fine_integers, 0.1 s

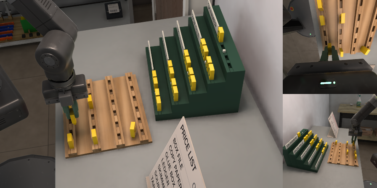R 254 -292 97, 0 0 -100, 91 -41 0, 11. Base. Camera 49 -1020 901, 36 60 -72, 82 -57 -6
25367,-29196,9656,-26340,-17061,11,1082,0,0,0

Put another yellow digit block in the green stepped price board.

29254,-30145,12175,-26375,-16999,2,0,0,0,0
